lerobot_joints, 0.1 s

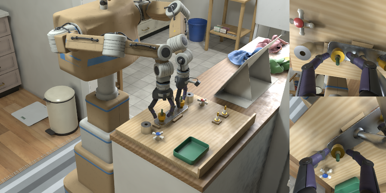R joints 101 -5 -115 62 -72 21 107, 449 -79 72, 0 0 -100, 62 78 0, 44, tips 0 -31 146, 0 30 146. L joints 107 -9 -129 66 -57 31 -87, 450 72 72, 0 0 -100, 24 -97 0, 44, tips 0 31 146, 0 -30 146. Torso joints 545. Base. Camera 1218 -1111 960, -55 65 -52, 76 65 0
{"right_j1.pos": 100.9, "right_j2.pos": -5.5, "right_j3.pos": -114.6, "right_j4.pos": 62.0, "right_j5.pos": -71.8, "right_j6.pos": 20.6, "right_j7.pos": 107.1, "right_grip.pos": 35, "right_thumb_x.pos": 0.0, "right_thumb_y.pos": -30.7, "right_thumb_z.pos": 146.1, "right_index_x.pos": 0.0, "right_index_y.pos": 30.2, "right_index_z.pos": 146.4, "left_j1.pos": 107.4, "left_j2.pos": -9.3, "left_j3.pos": -129.1, "left_j4.pos": 66.5, "left_j5.pos": -56.6, "left_j6.pos": 30.7, "left_j7.pos": -86.7, "left_grip.pos": 35, "left_thumb_x.pos": 0.0, "left_thumb_y.pos": 30.8, "left_thumb_z.pos": 145.9, "left_index_x.pos": 0.0, "left_index_y.pos": -30.1, "left_index_z.pos": 146.2, "t1.pos": 545.2, "forward.pos": 0.0, "left.pos": 0.0, "turn_left.pos": 0.0}

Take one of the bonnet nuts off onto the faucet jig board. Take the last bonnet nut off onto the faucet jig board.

{"right_j1.pos": 101.0, "right_j2.pos": -5.3, "right_j3.pos": -114.4, "right_j4.pos": 62.4, "right_j5.pos": -71.8, "right_j6.pos": 20.6, "right_j7.pos": 107.0, "right_grip.pos": 28, "right_thumb_x.pos": 0.0, "right_thumb_y.pos": -25.7, "right_thumb_z.pos": 146.1, "right_index_x.pos": 0.0, "right_index_y.pos": 25.2, "right_index_z.pos": 146.4, "left_j1.pos": 107.6, "left_j2.pos": -8.8, "left_j3.pos": -128.6, "left_j4.pos": 67.3, "left_j5.pos": -56.5, "left_j6.pos": 30.3, "left_j7.pos": -86.3, "left_grip.pos": 29, "left_thumb_x.pos": 0.0, "left_thumb_y.pos": 25.8, "left_thumb_z.pos": 145.9, "left_index_x.pos": 0.0, "left_index_y.pos": -26.1, "left_index_z.pos": 146.2, "t1.pos": 545.2, "forward.pos": 0.0, "left.pos": 0.0, "turn_left.pos": 0.0}
